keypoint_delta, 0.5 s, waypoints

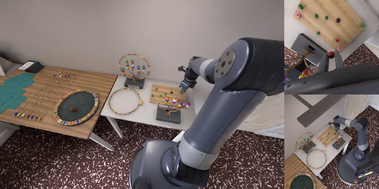R 278 544 425, 0 100 0, 69 0 72, 19. Base. Camera 714, 0 81 59, 100 0 0

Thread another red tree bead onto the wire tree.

R439408446512500503489500495 B500500500
